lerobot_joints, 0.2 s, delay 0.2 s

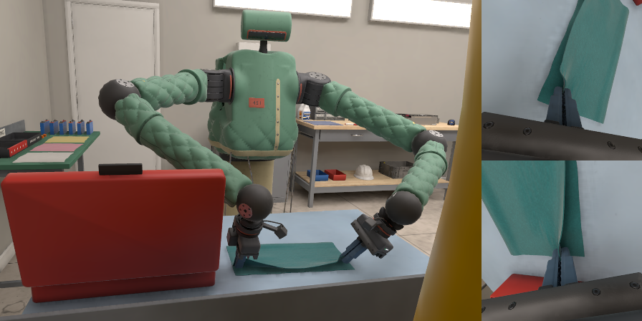R joints 88 38 -113 88 -78 82 136, 773 -241 24, -36 -7 -93, 93 -1 -36, 2. L joints 67 35 -84 84 109 -70 -38, 796 61 25, -29 -54 -79, -91 -10 41, 2. Torso joints 757. Base. Camera 1623 -450 504, -95 23 -22, 22 97 4
{"right_j1.pos": 87.6, "right_j2.pos": 38.4, "right_j3.pos": -112.7, "right_j4.pos": 87.7, "right_j5.pos": -77.9, "right_j6.pos": 82.3, "right_j7.pos": 136.3, "right_grip.pos": 2, "left_j1.pos": 67.3, "left_j2.pos": 35.1, "left_j3.pos": -84.3, "left_j4.pos": 84.1, "left_j5.pos": 109.3, "left_j6.pos": -69.5, "left_j7.pos": -37.7, "left_grip.pos": 2, "t1.pos": 756.9, "forward.pos": 0.0, "left.pos": 0.0, "turn_left.pos": 0.0}

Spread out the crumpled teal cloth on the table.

{"right_j1.pos": 87.5, "right_j2.pos": 37.9, "right_j3.pos": -112.9, "right_j4.pos": 86.9, "right_j5.pos": -77.8, "right_j6.pos": 82.7, "right_j7.pos": 136.2, "right_grip.pos": 0, "left_j1.pos": 67.2, "left_j2.pos": 34.9, "left_j3.pos": -84.3, "left_j4.pos": 83.6, "left_j5.pos": 109.3, "left_j6.pos": -69.7, "left_j7.pos": -37.8, "left_grip.pos": 0, "t1.pos": 756.9, "forward.pos": 0.1, "left.pos": 0.0, "turn_left.pos": 0.0}
